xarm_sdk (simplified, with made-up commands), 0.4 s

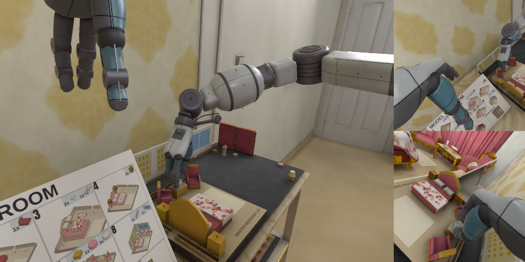R 668 154 882, -3 5 -100, -45 89 6, 8, tips 21 37 153, 24 75 155, 9 55 78. L 464 452 1228, 0 0 -100, -100 0 0, 119, tips 22 14 152, 30 -130 154, 6 -130 154. Base. Camera 130 564 1287, 70 -63 -34, -65 -76 5
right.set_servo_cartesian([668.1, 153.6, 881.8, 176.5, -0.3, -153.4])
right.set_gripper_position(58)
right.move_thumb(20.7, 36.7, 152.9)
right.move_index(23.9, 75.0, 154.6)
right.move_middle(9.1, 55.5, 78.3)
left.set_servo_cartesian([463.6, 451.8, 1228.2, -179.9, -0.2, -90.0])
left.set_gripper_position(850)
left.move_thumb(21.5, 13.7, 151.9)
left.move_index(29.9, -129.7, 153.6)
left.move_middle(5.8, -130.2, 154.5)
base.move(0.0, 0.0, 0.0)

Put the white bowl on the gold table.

right.set_servo_cartesian([668.3, 153.6, 881.7, 176.1, 0.0, -153.4])
right.set_gripper_position(54)
right.move_thumb(20.3, 36.4, 153.1)
right.move_index(24.2, 75.6, 154.6)
right.move_middle(9.1, 55.5, 78.1)
left.set_servo_cartesian([463.7, 451.8, 1228.2, -179.9, -0.2, -90.0])
